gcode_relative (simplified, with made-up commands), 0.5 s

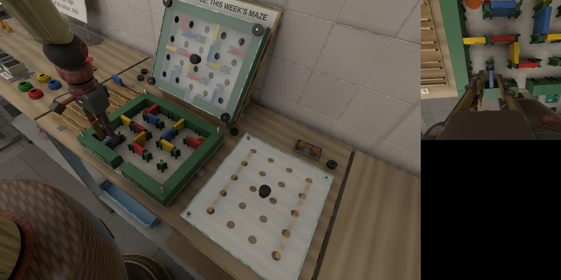R 361 237 926, 1 -5 -100, 13 -99 5, 32. Base. Camera 220 -294 1453, 51 41 -76, 67 -74 5

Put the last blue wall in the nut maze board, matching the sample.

G91 G1 X30.5 Y45.2 Z37.8 A-0.2 B0.3 C-10.4 S31.7
